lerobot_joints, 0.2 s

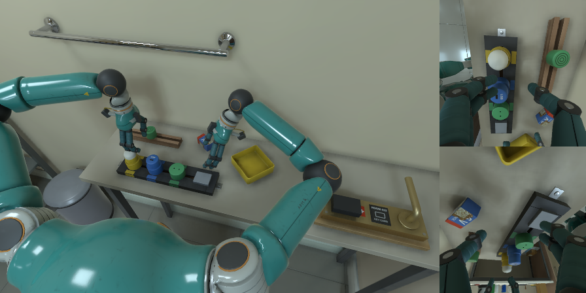R joints 93 60 -44 103 110 -89 -132, 465 -82 79, -14 45 -88, -95 -30 0, 89, tips 0 -54 146, 12 53 146, -12 53 147. L joints 137 71 -90 112 -65 87 63, 445 149 127, 4 0 -100, 99 -11 4, 50, tips 0 34 145, 12 -34 147, -12 -33 147. Torso joints 405. Base. Camera -40 -238 705, 65 14 -75, 18 -98 -4
{"right_j1.pos": 92.8, "right_j2.pos": 60.2, "right_j3.pos": -44.0, "right_j4.pos": 103.3, "right_j5.pos": 109.6, "right_j6.pos": -89.4, "right_j7.pos": -131.6, "right_grip.pos": 71, "right_thumb_x.pos": 0.0, "right_thumb_y.pos": -53.6, "right_thumb_z.pos": 145.8, "right_index_x.pos": 11.5, "right_index_y.pos": 52.7, "right_index_z.pos": 146.4, "right_middle_x.pos": -11.5, "right_middle_y.pos": 52.9, "right_middle_z.pos": 147.1, "left_j1.pos": 137.2, "left_j2.pos": 70.6, "left_j3.pos": -89.6, "left_j4.pos": 112.1, "left_j5.pos": -65.0, "left_j6.pos": 87.2, "left_j7.pos": 62.7, "left_grip.pos": 40, "left_thumb_x.pos": 0.0, "left_thumb_y.pos": 34.2, "left_thumb_z.pos": 145.4, "left_index_x.pos": 11.5, "left_index_y.pos": -33.6, "left_index_z.pos": 146.7, "left_middle_x.pos": -11.5, "left_middle_y.pos": -33.1, "left_middle_z.pos": 146.6, "t1.pos": 405.0, "forward.pos": 0.0, "left.pos": 0.0, "turn_left.pos": 0.0}

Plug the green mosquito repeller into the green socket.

{"right_j1.pos": 92.8, "right_j2.pos": 60.2, "right_j3.pos": -44.0, "right_j4.pos": 103.3, "right_j5.pos": 109.5, "right_j6.pos": -89.4, "right_j7.pos": -131.6, "right_grip.pos": 71, "right_thumb_x.pos": 0.0, "right_thumb_y.pos": -53.9, "right_thumb_z.pos": 145.7, "right_index_x.pos": 11.5, "right_index_y.pos": 52.8, "right_index_z.pos": 147.1, "right_middle_x.pos": -11.5, "right_middle_y.pos": 53.3, "right_middle_z.pos": 147.1, "left_j1.pos": 134.6, "left_j2.pos": 68.5, "left_j3.pos": -89.8, "left_j4.pos": 102.4, "left_j5.pos": -67.5, "left_j6.pos": 88.6, "left_j7.pos": 55.0, "left_grip.pos": 40, "left_thumb_x.pos": 0.0, "left_thumb_y.pos": 33.9, "left_thumb_z.pos": 145.4, "left_index_x.pos": 11.5, "left_index_y.pos": -34.0, "left_index_z.pos": 146.7, "left_middle_x.pos": -11.5, "left_middle_y.pos": -32.7, "left_middle_z.pos": 146.6, "t1.pos": 404.9, "forward.pos": 0.0, "left.pos": 0.0, "turn_left.pos": 0.0}
